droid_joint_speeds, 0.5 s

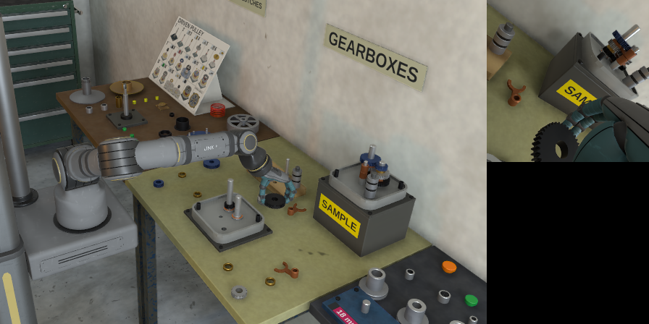R joints 90 59 85 101 -82 48 37, 508 -248 118, 1 0 -100, 93 -36 1, 50, tips 13 7 104, 20 70 105, 5 70 105. Torso joints 538. Base. Camera -259 -1198 947, 49 71 -51, 84 -54 6

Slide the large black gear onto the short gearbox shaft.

[0.37, -0.04, 0.41, 0.44, 0.18, 0.04, -0.15, 0.56, 0.000, 0.000, 0.000, 0.000, 0.000, 0.000, 0.000, 0.000, 0.000, -0.002, 0.000, 0.000, 0.000]
